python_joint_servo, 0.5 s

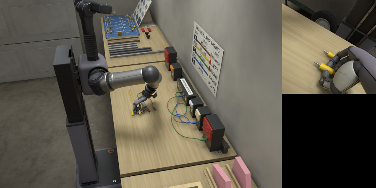R joints 110 22 42 114 131 75 75, 283 -113 822, -3 -39 -92, -100 8 0, 1, tips 14 28 90, 15 47 92, 5 36 55, -9 34 50. Torso joints 736. Base. Camera 112 -1310 1845, 12 80 -59, 98 -18 -4
arm.servo_j([1.923, 0.385, 0.727, 1.983, 2.282, 1.310, 1.311])
arm.gripper.move(0.001)
arm.move_thumb(0.014, 0.028, 0.090)
arm.move_index(0.015, 0.047, 0.092)
arm.move_middle(0.005, 0.036, 0.055)
arm.move_ring(-0.009, 0.034, 0.050)
torso.move(0.736)
base.move(0.000, 0.000, 0.000)

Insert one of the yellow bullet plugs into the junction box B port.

arm.servo_j([1.934, 0.389, 0.732, 1.989, 2.290, 1.319, 1.313])
arm.gripper.move(0.000)
arm.move_thumb(0.016, 0.039, 0.085)
arm.move_index(0.018, 0.037, 0.086)
arm.move_middle(0.005, 0.037, 0.053)
arm.move_ring(-0.009, 0.036, 0.047)
